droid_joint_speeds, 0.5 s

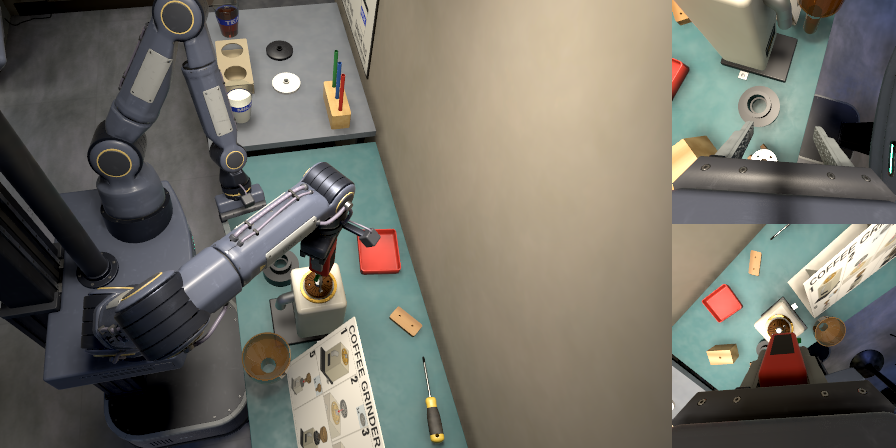R joints 8 25 38 89 -33 82 -109, 454 -140 383, 0 1 -100, -57 -82 -1, 42. L joints -2 34 6 138 28 3 79, 314 67 148, 8 -43 -90, -98 -19 0, 84. Torso joints 575. Base. Camera 338 -600 1281, 15 50 -85, 98 -20 5

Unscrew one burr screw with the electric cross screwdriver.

[-0.19, 0.12, 0.00, -0.10, -0.03, 0.07, 0.17, 0.71, 0.00, 0.00, 0.00, 0.00, 0.00, -0.01, 0.00, 0.24, 0.001, 0.000, 0.000, 0.000]
